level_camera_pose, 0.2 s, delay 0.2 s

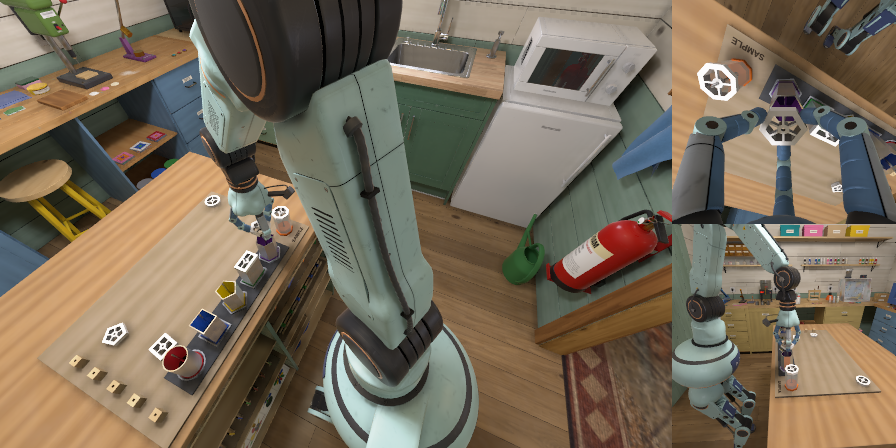R -196 525 405, -1 100 0, -41 0 -91, 43, tips 0 -30 146, 25 15 146, -25 14 146. Base. Camera 669, 0 78 62, 100 0 0
R451631351499600500459500409043t500500500i500500500m500500500 B500500500

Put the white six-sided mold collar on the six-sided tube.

R451632351500600500459500409029t500507498i489494496m511494496
